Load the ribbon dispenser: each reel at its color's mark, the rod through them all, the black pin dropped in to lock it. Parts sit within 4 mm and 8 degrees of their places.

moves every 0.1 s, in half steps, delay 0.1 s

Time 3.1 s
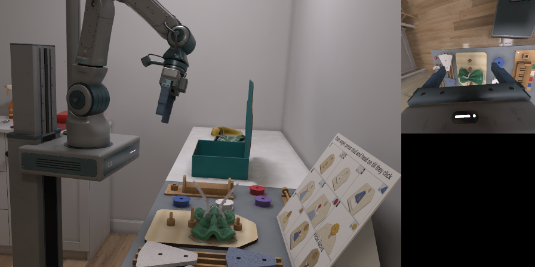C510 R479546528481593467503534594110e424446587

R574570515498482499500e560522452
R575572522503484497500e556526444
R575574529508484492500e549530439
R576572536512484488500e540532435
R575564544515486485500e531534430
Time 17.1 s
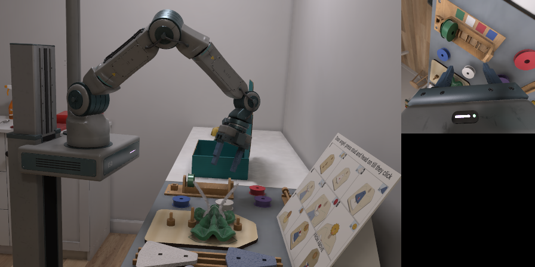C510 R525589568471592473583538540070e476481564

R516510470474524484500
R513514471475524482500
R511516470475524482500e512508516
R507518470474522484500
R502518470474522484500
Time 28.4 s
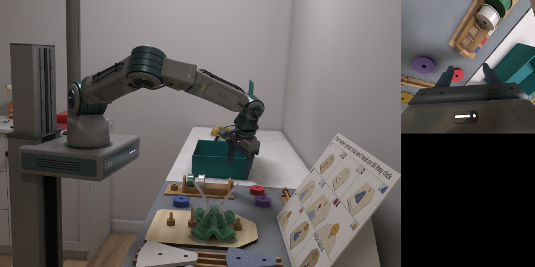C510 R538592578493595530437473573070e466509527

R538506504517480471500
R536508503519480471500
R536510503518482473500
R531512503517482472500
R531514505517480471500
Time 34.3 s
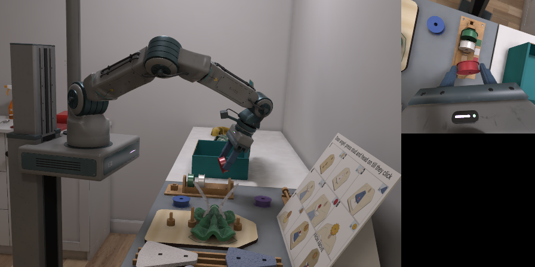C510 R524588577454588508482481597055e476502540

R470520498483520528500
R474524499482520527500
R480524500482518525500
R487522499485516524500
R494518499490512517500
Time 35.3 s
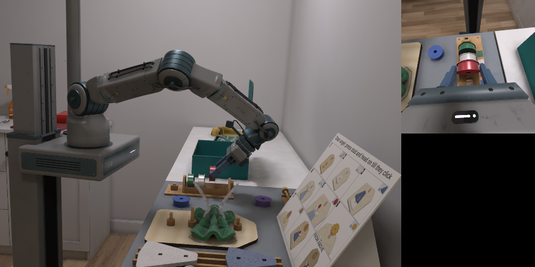C510 R516595576429571505508500600055e486511548

hold
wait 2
R500506500e498508495
R500512500
R500520500501500498500
R500524500
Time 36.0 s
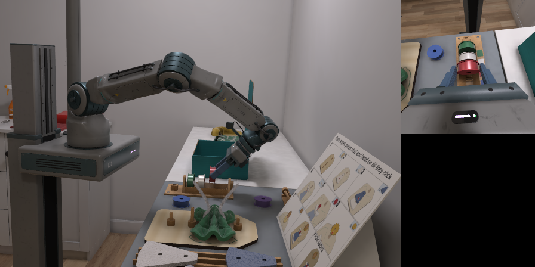C510 R516597576429571506508500600055e486513547

R498526499
R500524500
R500518500
R500510500
hold
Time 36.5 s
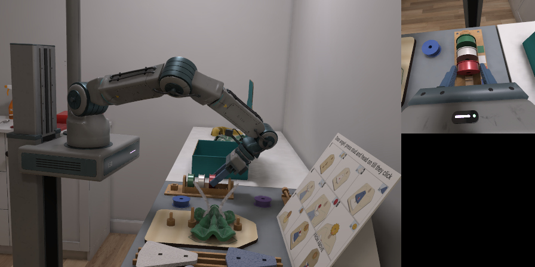C510 R516603576430571506508500600055e487516547

R500502500498500499515
hold
hold
hold
hold
hold
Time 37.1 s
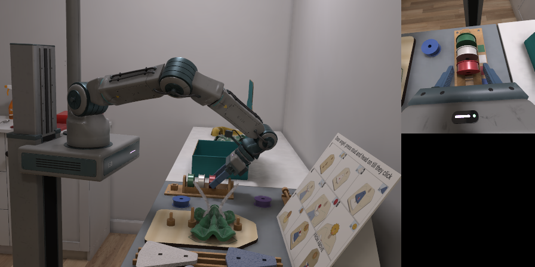C510 R516604576430571505508500600070e487516548

R500490500
R500480500503498499500
R501470498502496495500
R499462497505494489500e479466484
R497460492508490482500
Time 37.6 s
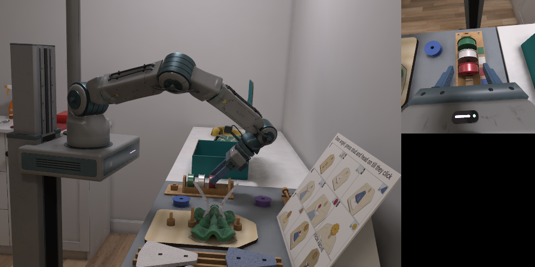C510 R516599576432573505506499600070e486513547

R492466488511488474500
R488472484513486471500
R486480478514484469500
R483486475514484469500
R479492473514484469500
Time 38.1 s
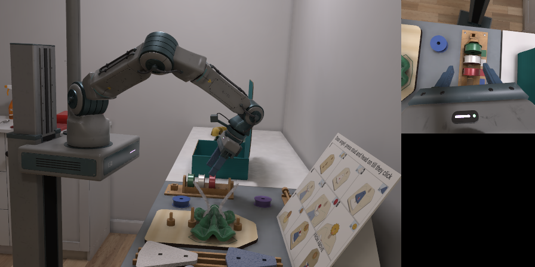C510 R513591572452587506491488599070e473499539

R476496474515484467500e424470453
R476498474515484467500e420476454
R477500472514486469500e421484456
R479502473514486469500
R479506473514484469500
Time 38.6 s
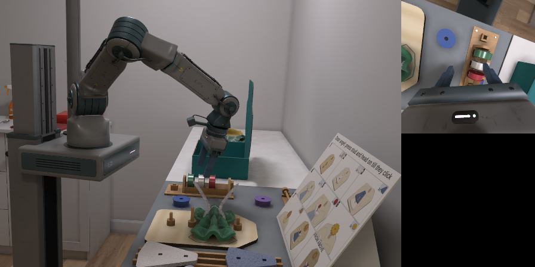C510 R507591565478597513472481594070e453491527

R479506473512484468500
R478506475513484466500
R476506474515484467500
R476508474514484469500e407532457
R478510475514484469500
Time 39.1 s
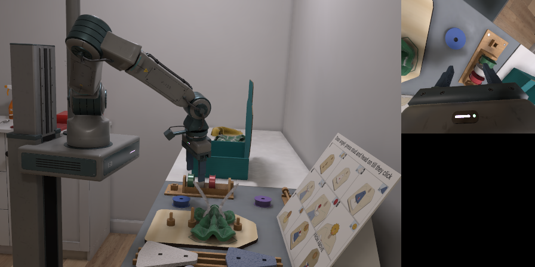C510 R501593558504597524452481585070e430492516

R479510478514484469500
R477510477514484469500
R477512477513484466500
R477514477513486466500
R478516480514484469500
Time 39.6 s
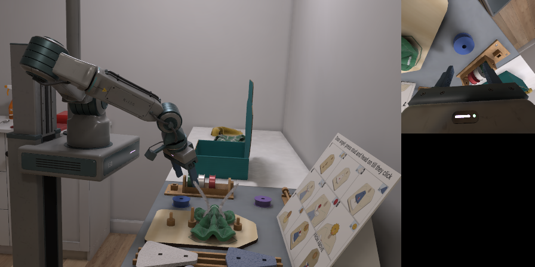C510 R495596552528588539434488575070e405506506

R480518480514484469500
R484518482513486471500
R486516487511488474500
R491514491508490482500e458578506
R493512495503494488500
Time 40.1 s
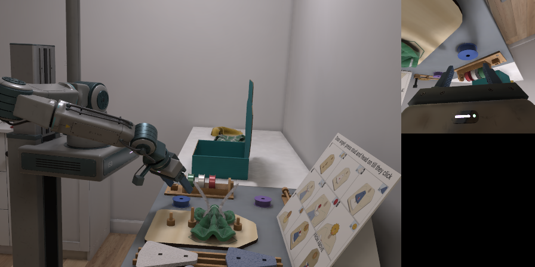C510 R491600547543573553423498564070e383532504

R498506499501496494500
hold
hold
hold
hold
R502506501
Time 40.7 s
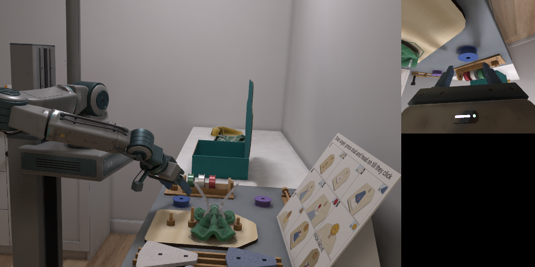C510 R490601547544571555422501562070e380539505

R503516503502502501500
R504528506
R505534509
R505536509
R503534508499500502500
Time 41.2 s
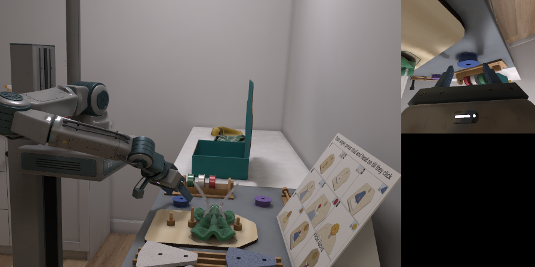C510 R491607548545570555422500563070e381541504

R501524503
R500512500
R500504500
hold
R500500500500500500480
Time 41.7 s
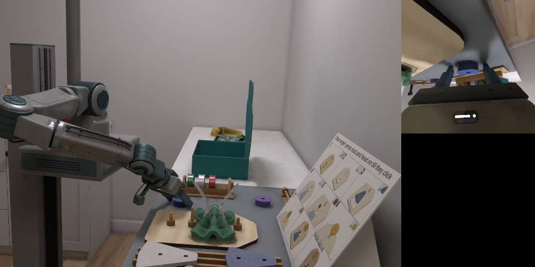C510 R492612549544571555422499563070e383543504

hold
hold
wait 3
R500494500
R500486500499502502500e496492500
R500474500497504507500
